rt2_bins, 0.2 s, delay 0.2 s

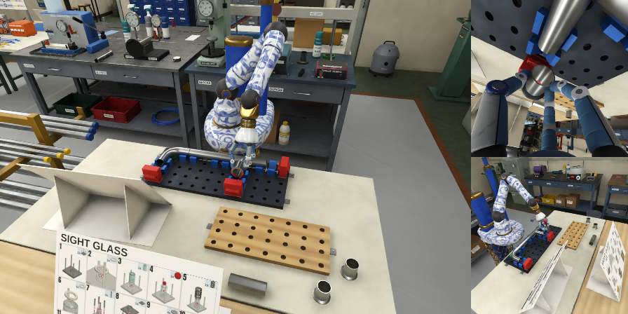R 447 176 119, 44 2 -90, 2 100 3, 24, tips 0 -43 151, 5 5 146, -8 5 148. Base. Camera 1297 375 818, -77 -21 -60, -26 97 -1

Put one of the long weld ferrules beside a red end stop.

0 128 128 128 127 129 129 239 128 128 128 128 128 128 128 128 128 128 128 128
